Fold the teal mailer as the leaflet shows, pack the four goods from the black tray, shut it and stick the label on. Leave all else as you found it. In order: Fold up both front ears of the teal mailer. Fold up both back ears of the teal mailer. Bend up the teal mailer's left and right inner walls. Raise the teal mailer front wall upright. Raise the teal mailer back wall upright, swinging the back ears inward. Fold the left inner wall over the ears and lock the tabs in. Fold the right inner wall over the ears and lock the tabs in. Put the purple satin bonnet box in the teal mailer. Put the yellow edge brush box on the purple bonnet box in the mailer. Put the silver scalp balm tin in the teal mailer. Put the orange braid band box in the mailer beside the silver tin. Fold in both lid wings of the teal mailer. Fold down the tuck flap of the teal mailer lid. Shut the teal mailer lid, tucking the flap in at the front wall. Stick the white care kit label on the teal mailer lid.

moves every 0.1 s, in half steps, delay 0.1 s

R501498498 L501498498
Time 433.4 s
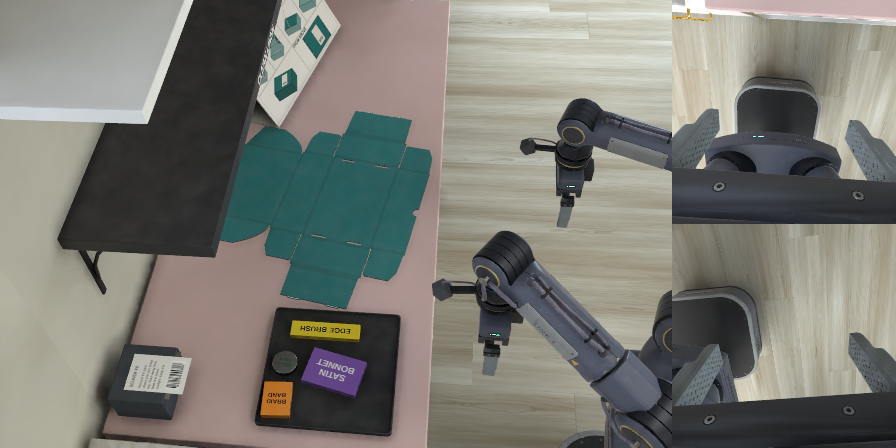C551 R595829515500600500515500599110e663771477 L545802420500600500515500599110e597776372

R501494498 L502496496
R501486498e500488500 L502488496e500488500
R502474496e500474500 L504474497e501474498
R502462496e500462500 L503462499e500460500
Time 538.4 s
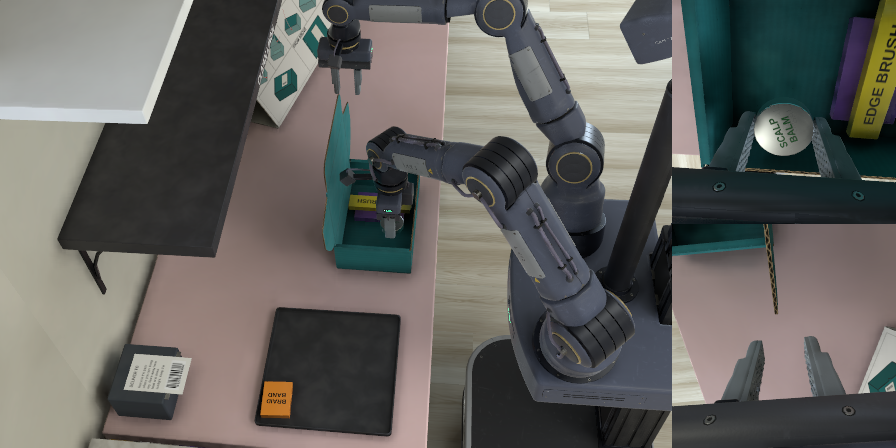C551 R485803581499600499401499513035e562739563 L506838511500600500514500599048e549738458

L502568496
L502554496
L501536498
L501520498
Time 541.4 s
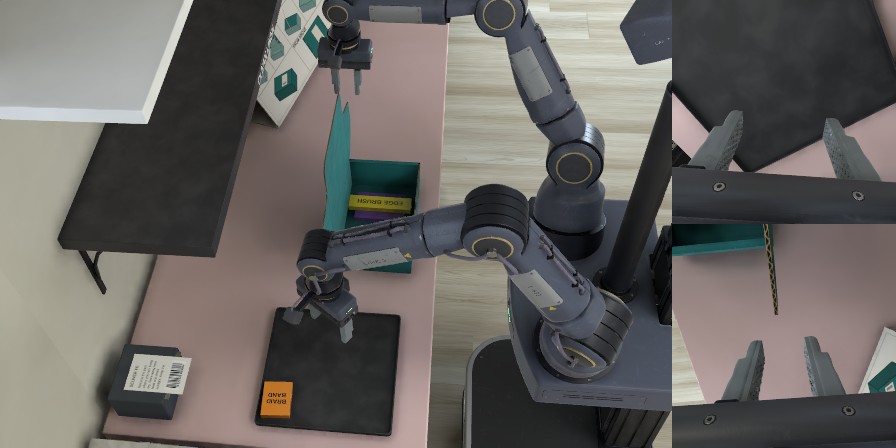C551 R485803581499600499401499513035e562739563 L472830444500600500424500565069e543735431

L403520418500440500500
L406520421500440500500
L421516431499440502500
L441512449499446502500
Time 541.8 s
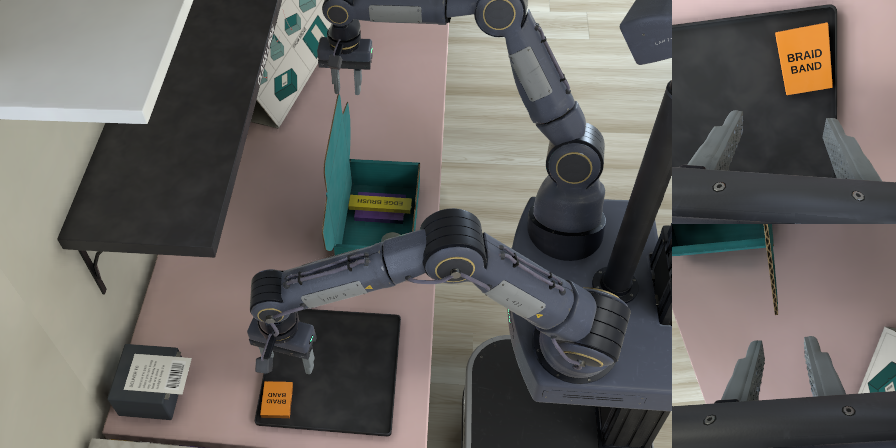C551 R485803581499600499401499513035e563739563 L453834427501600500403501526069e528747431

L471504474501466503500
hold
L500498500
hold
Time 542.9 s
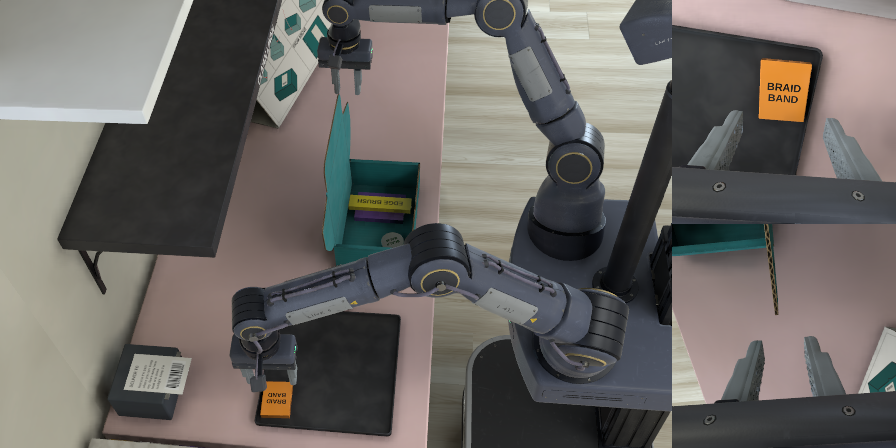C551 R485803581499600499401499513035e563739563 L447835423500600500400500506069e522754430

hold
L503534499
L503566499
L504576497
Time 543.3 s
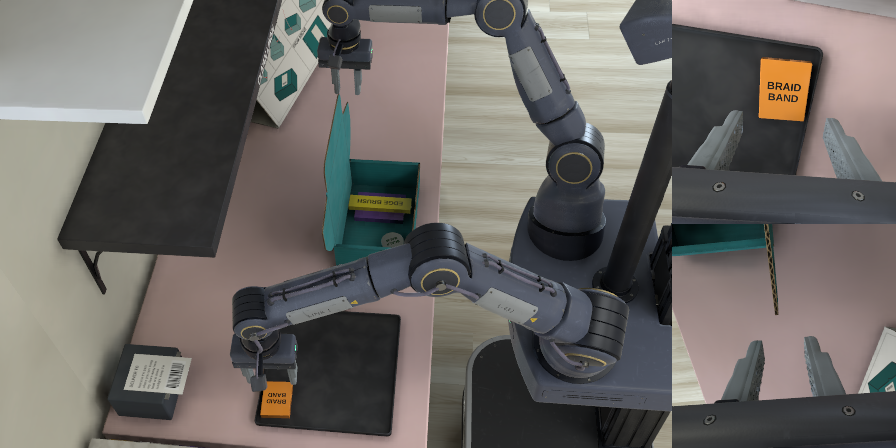C551 R485803581499600499401499513035e563739563 L447837423500600500400500506069e522755430

L501558498500500500497
L503536499
L503518499
L503506499
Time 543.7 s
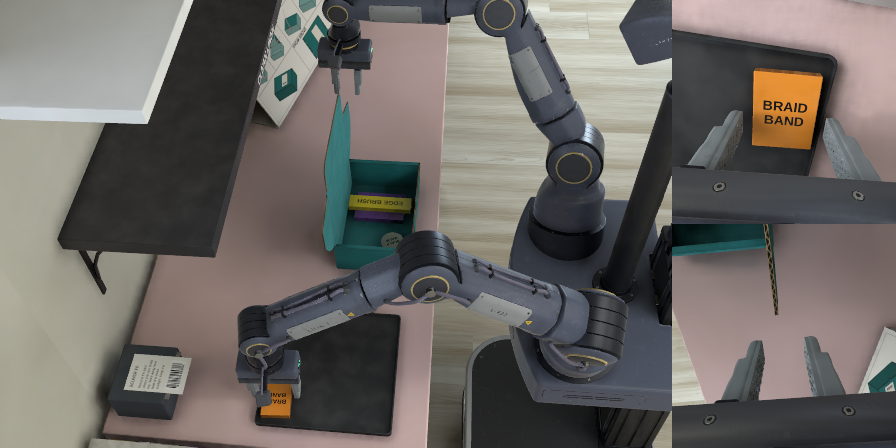C551 R485803581499600499401499513035e563739563 L447850423500600500400500506069e519760430

L501502498500500500497
hold
L501498498500500500497
L503498499
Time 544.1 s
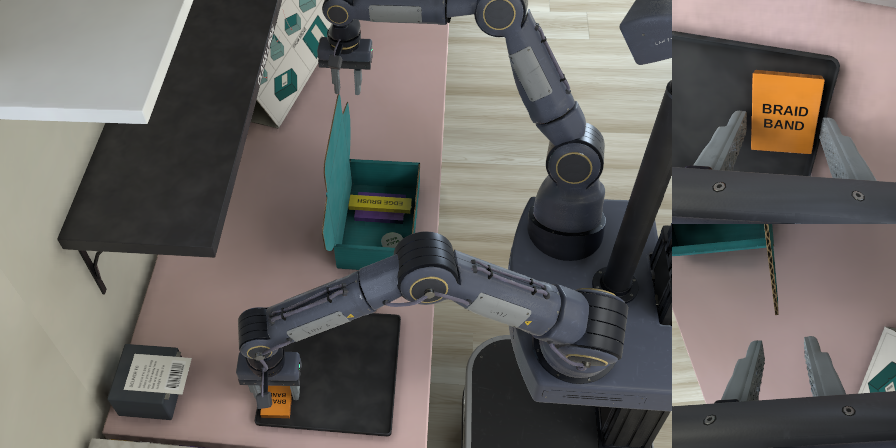C551 R485803581499600499401499513035e563739563 L447851423500600500400500506064e518760430

L503498499500500500497
hold
L502498501499500502497
hold
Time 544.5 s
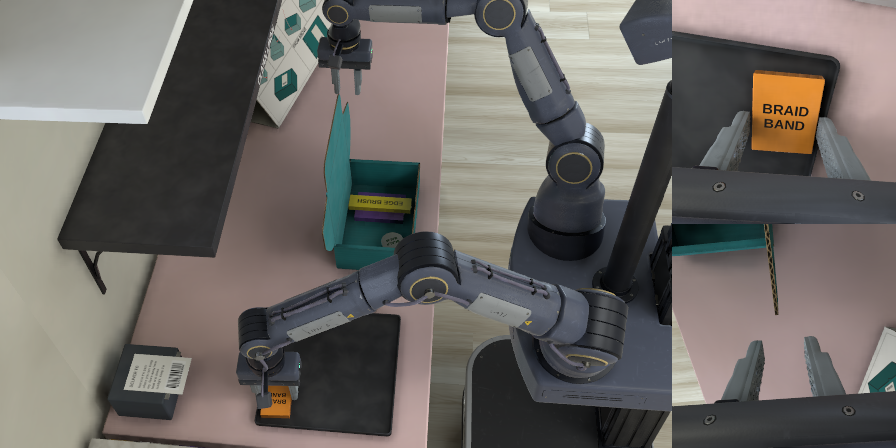C551 R485803581499600499401499513035e563739563 L447851423500600500400500506058e518760430

L503498499500500500497
hold
L501498498500500500497
hold
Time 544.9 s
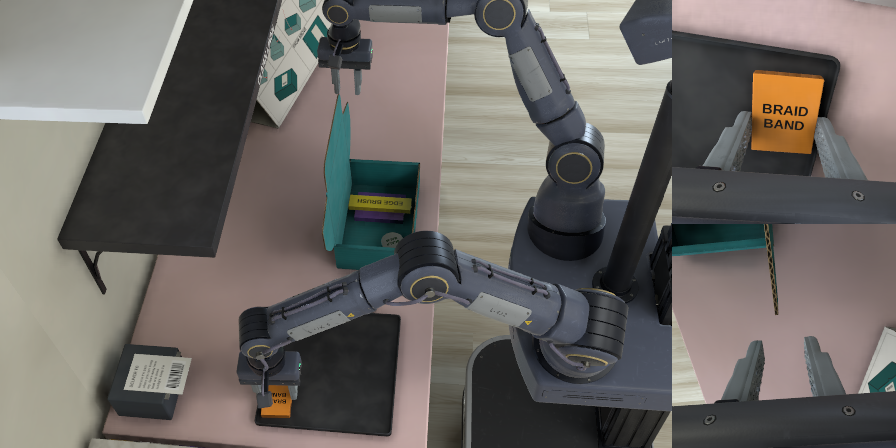C551 R485803581499600499401499513035e563739563 L447851423500600500400500506054e518760430

hold
hold
L503476499
L503452499
L503436499
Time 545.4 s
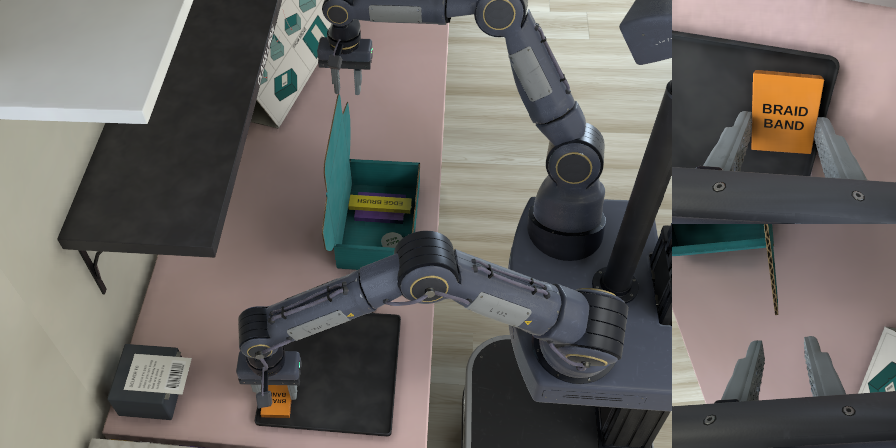C551 R485803581499600499401499513035e563739563 L447850423500600500400500506054e519759430

L503438499500504500500
L503438499500524500500
L504438500500544500500
L512440499500554500500
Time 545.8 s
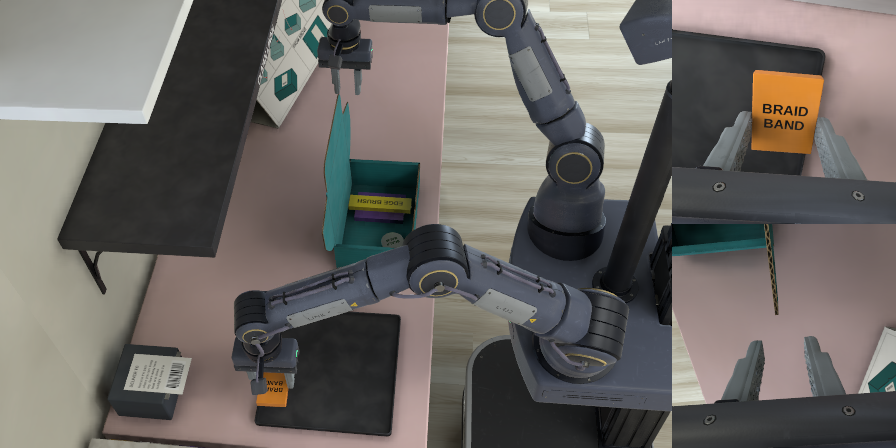C551 R485803581499600499401499513035e563739563 L447837423500600500401500512054e522754429

L521442499501558498500
L533450501500558500500
L546462502500556500500
L557474503500558500500
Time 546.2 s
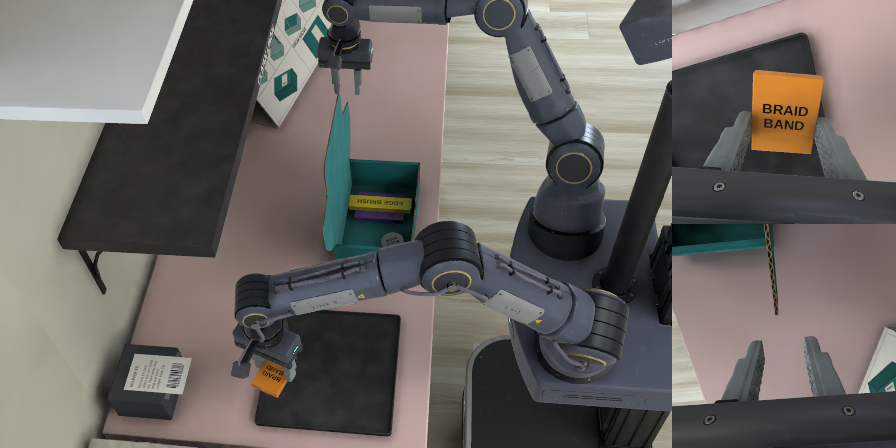C551 R485803581499600499401499513035e563739563 L451826423500600500414500550054e527748426

L561486500500556500500
L560494502500556500500
L563498501501556498500
L564498502501558498500
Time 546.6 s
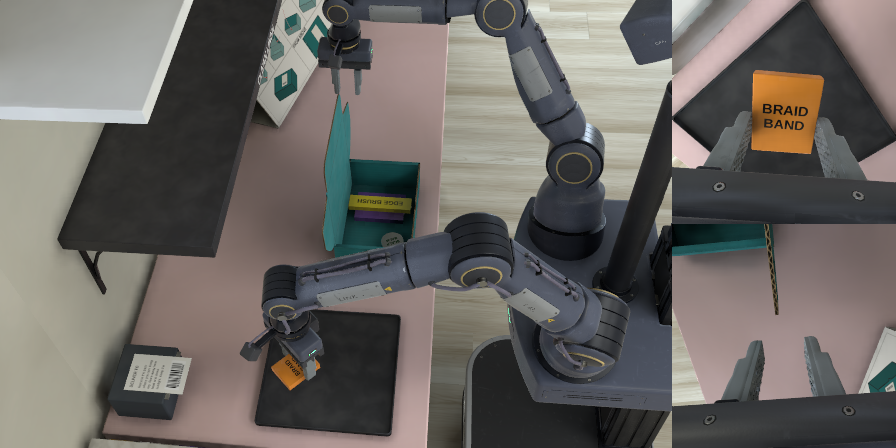C551 R485803581499600499401499513035e562739563 L462822423499600500441500580054e538739422

L563498501500556500500
L563498501500556500500
L563498501500556500500
L564498502500558500500
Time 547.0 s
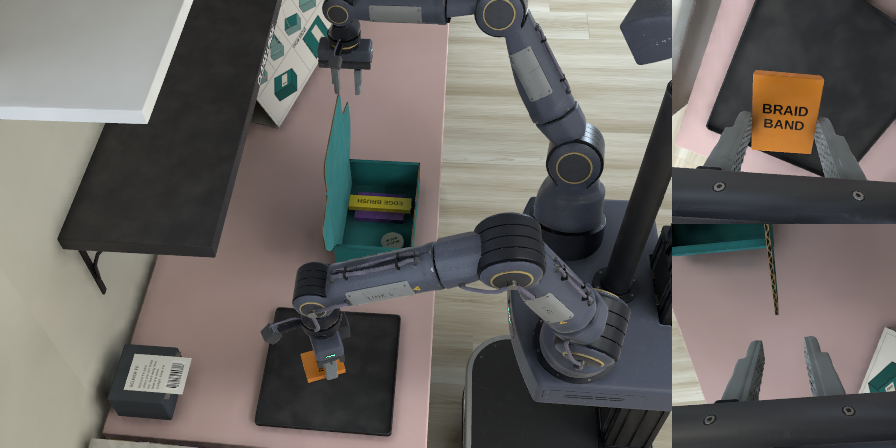C551 R485803581499600499401499513035e562739563 L475822424500600500478500598054e548733417

L560498502500554500500
L538498500498534499500
hold
hold
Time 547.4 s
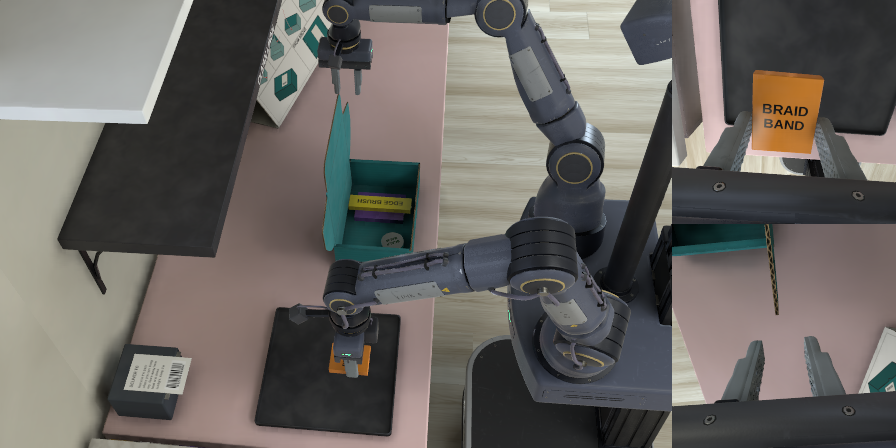C551 R485803581499600499401499513035e562739563 L486822425499600500514500599054e556729412

hold
hold
hold
B498497500
B494487500
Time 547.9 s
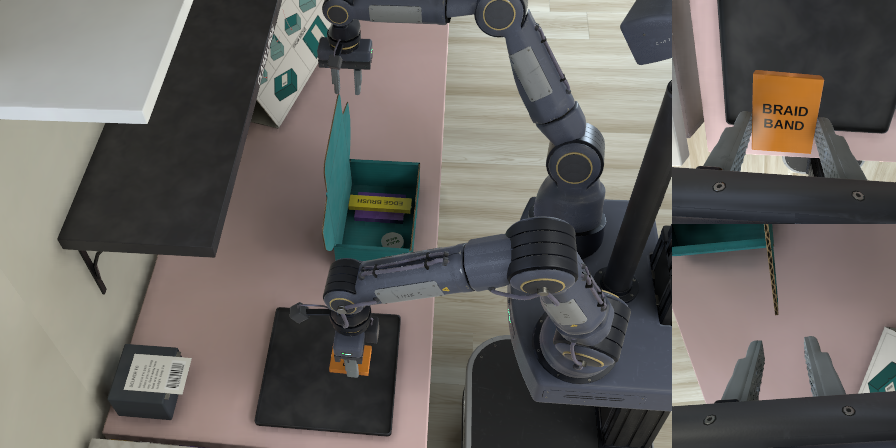C551 R485803581499600499401499513035e562739563 L486822425500600499514501599054e556729412

L504498502 B488472500
L506496505500500500500 B482459500
B478451500
B476447501
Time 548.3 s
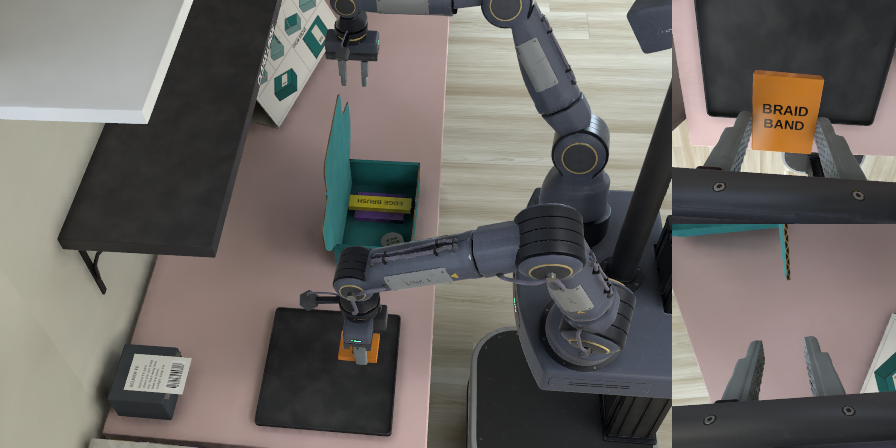C551 R491803590499600500401499513035e568739573 L492822434500600500514500599054e562729421

B477448501
B479452500
B483463500
B489476500
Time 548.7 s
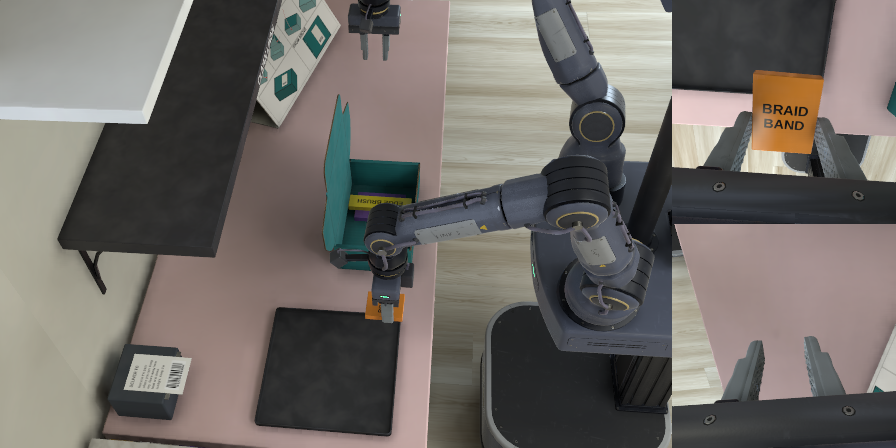C551 R503803611499600499401499513035e580739593 L504822454500600500514500599054e574729441

hold
hold
hold
hold
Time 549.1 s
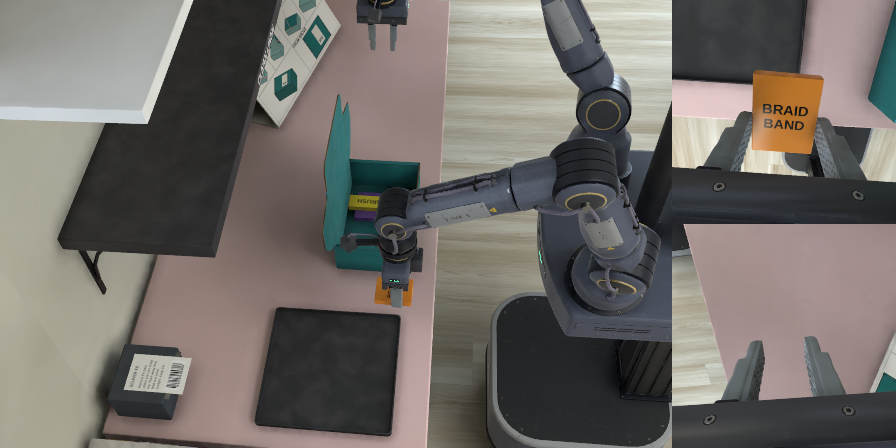C551 R506803616499600499401499513035e583739598 L507822460500600500514500599054e577729447

hold
hold
hold
L501500503
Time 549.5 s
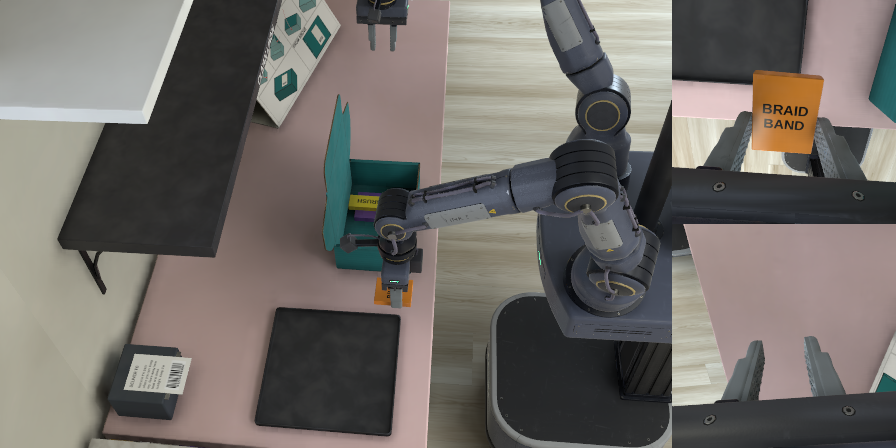C551 R506803616499600499401499513035e583739598 L507822460500600500514500599054e577729447

L497502528
L492506559
L485510594
L480512616
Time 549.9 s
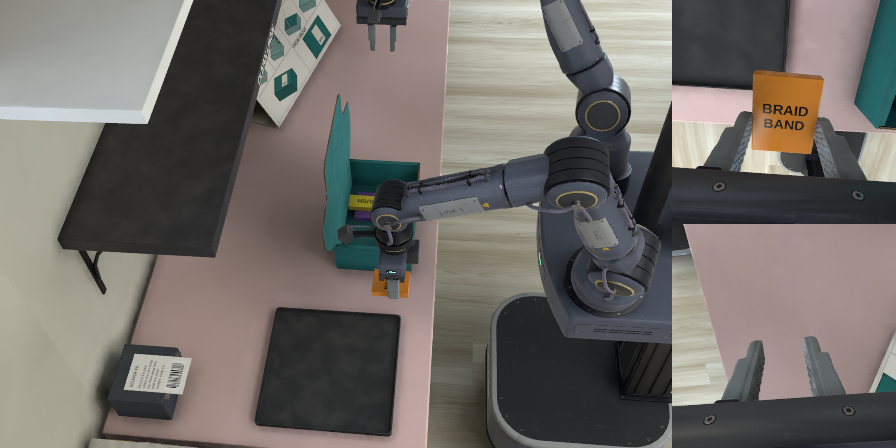C551 R506803616499600499401499513035e583739598 L506823468500600500514500599054e575730449

L477512626
L474512628
L471510625
L466506622
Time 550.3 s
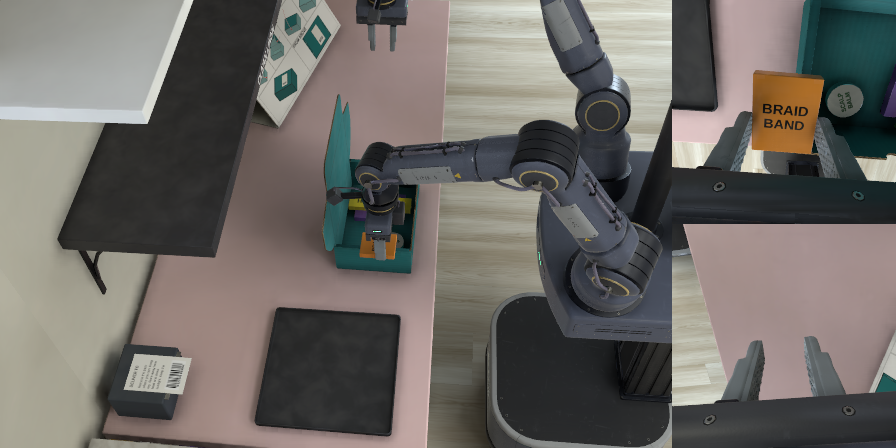C551 R506803616499600499401499513035e583739598 L500826494500600499514501599054e566733462

L468504601
L474502576
L485500537
L495498513502500501500
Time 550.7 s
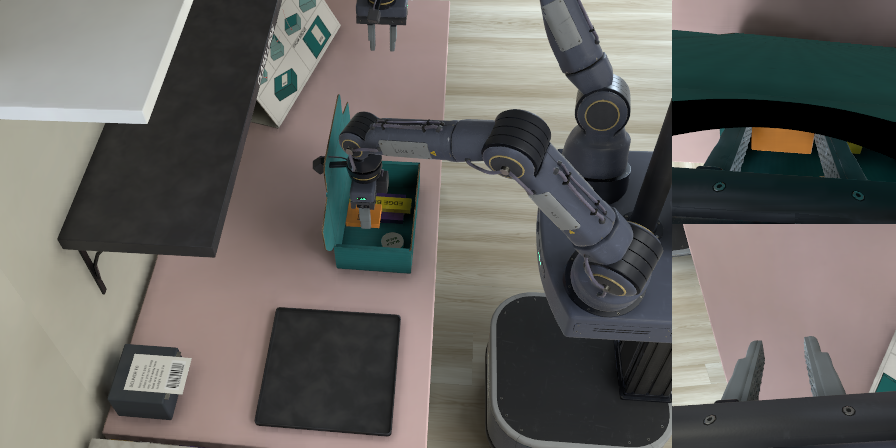C551 R506803616499600499401499513035e583739598 L493827513500600499514501599054e558741475

hold
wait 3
L502498496
hold
L502498496
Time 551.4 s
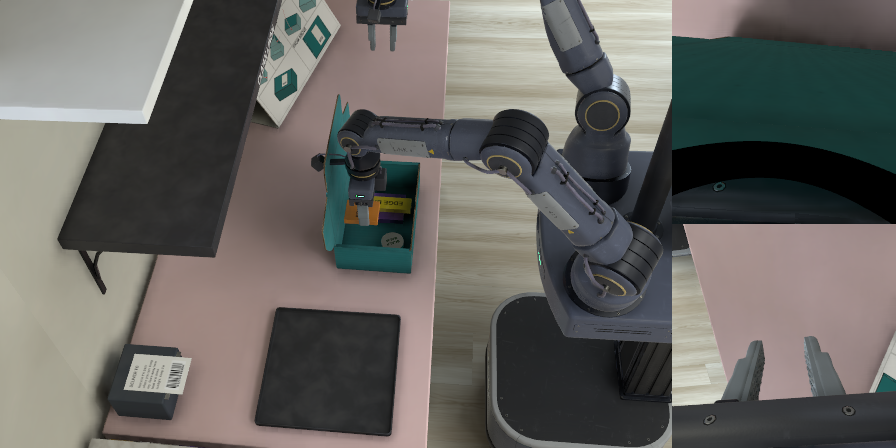C551 R506803616499600499401499513035e583739598 L493827514500600500514500599054e557741476

hold
hold
L500524496
L498550495
L500566496
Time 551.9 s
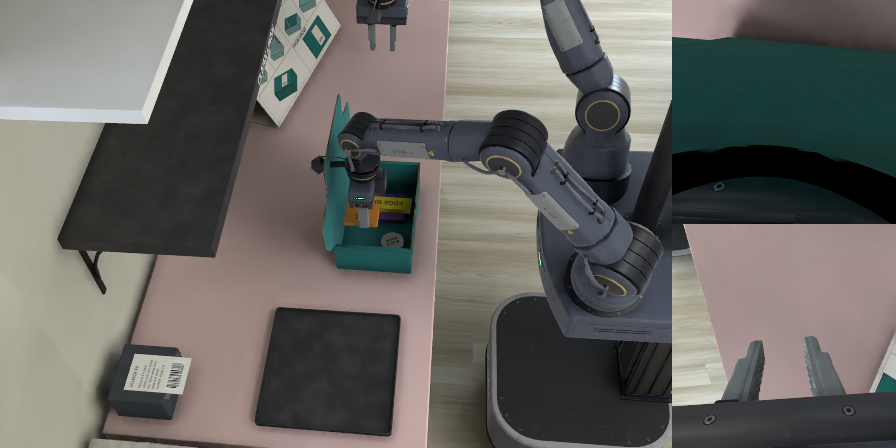C551 R506803616499600499401499513035e583739598 L493830513500600500514500599054e557742476

L502566496
L502570496
L501564498
L501554498
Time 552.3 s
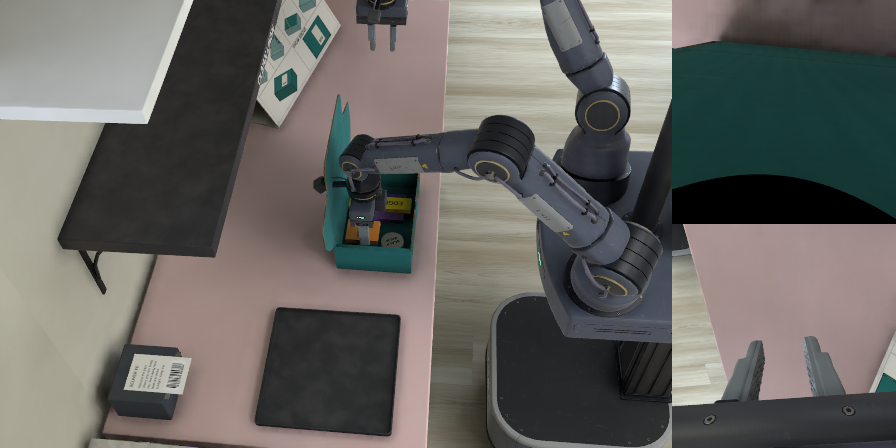C551 R506803616499600499401499513035e583739598 L492844513500600500514500599054e552746478

L501536498
L501520498
L503508499500500500510
hold
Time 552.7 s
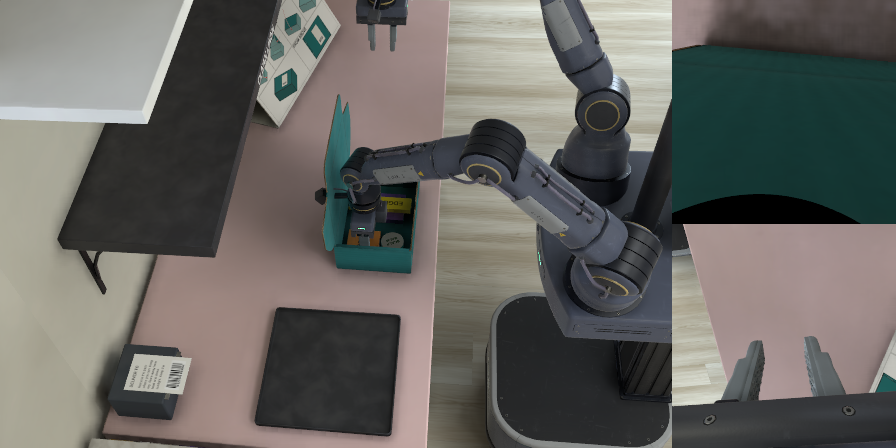C551 R506803616499600499401499513035e583739598 L492851513500600500514500599054e549749480

hold
hold
hold
hold
hold
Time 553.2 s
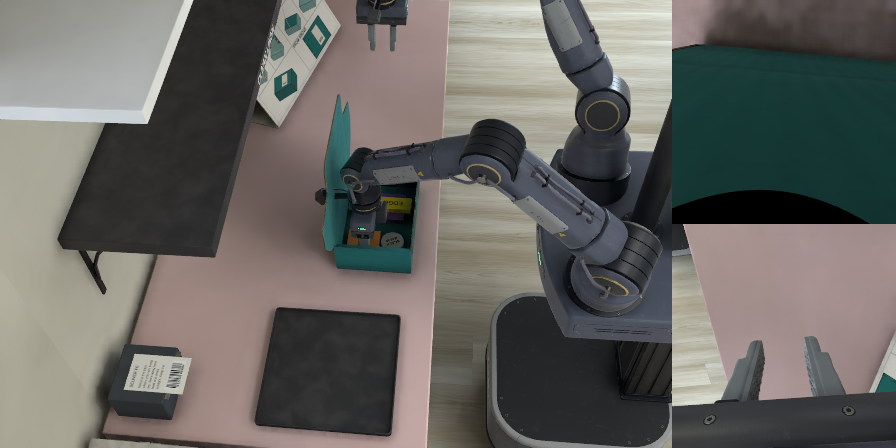C551 R506803616499600499401499513035e583739598 L493852513500600500514500599064e549750480

hold
L504470497
L506440497
L508418497
L509416496500502500497
